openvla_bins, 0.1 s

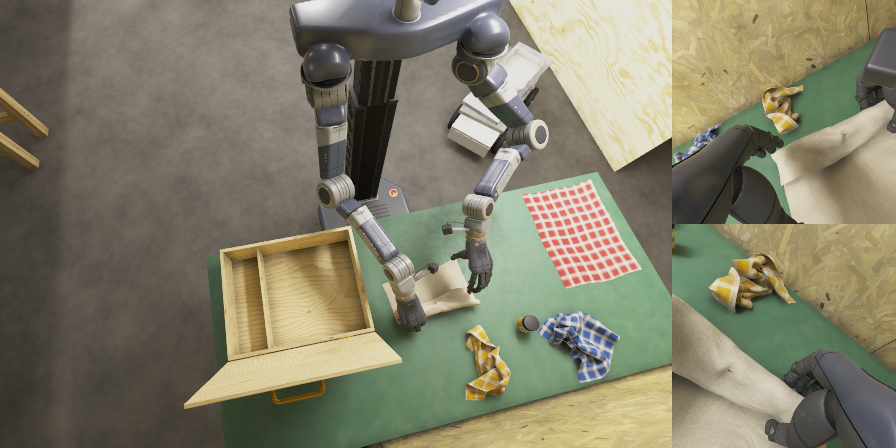R 250 294 1167, 10 37 92, 35 86 -38, 28, tips 15 22 125, 21 66 125, 4 66 125, -13 63 122, -28 63 110. L 401 157 1147, -12 53 84, -32 -82 47, 96, tips 16 12 123, 21 -106 124, 4 -106 125, -12 -107 122, -28 -105 102. Base. Camera 2060, 0 -39 -92

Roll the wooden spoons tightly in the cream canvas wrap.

128 128 128 128 128 128 67 128 128 128 128 128 128 128 128 128 128 128 128 128 128 128 128 131 128 128 128 128 243 128 128 128 128 130 128 128 129 128 128 130 128 127 129 128 128 128 128
